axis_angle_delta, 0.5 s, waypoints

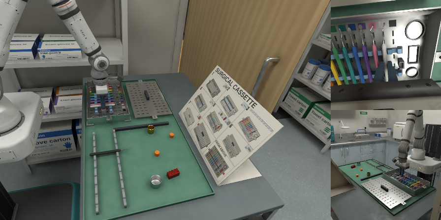R 435 123 37, 0 0 -100, 0 -100 0, 8. Base. Camera 436 -720 640, 29 75 -60, 95 -29 10

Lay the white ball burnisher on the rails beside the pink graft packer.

position: 0.0 0.0 -0.9; rotation: -0.87 -0.43 -0.25 0.5; gripper: 2.3
base: 0.0 0.0 0.0
